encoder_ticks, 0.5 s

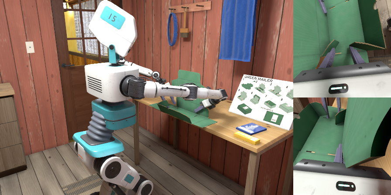R joints 79 20 -99 20 -29 79 -99, 645 -145 788, 5 77 -63, 100 -5 2, 2. L joints 98 29 -113 81 -69 45 -53, 584 61 794, 21 -43 -88, -97 4 -25, 60. Torso joints 252. Base. Camera -591 -1115 1357, 60 75 -29, 78 -63 -1
2952,2272,919,2279,1713,2941,918,2,3161,2378,761,2968,1260,2558,1450,60,252,0,0,2048

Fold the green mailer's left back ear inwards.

2929,2245,919,2224,1711,2956,900,1,3157,2343,813,2879,1319,2636,1399,60,251,0,0,2048
